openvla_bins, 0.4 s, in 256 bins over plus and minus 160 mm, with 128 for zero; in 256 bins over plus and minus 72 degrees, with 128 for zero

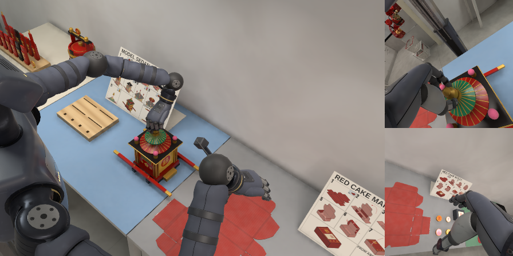R 125 182 941, -6 68 73, 89 -29 34, 96, tips 15 -12 123, 21 106 124, 4 106 125, -13 107 122, -28 104 102. L -157 2 1488, -7 68 73, 58 -57 58, 16, tips 15 -24 124, 15 -65 125, 7 -45 63, -10 -43 56, -22 -42 51. Camera 1353, 6 -68 -73

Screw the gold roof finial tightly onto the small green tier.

128 128 128 128 128 128 255 128 128 128 128 128 128 128 128 128 128 128 128 128 128 128 127 128 128 133 71 66 47 128 128 128 127 126 128 128 129 131 128 129 130 127 130 131
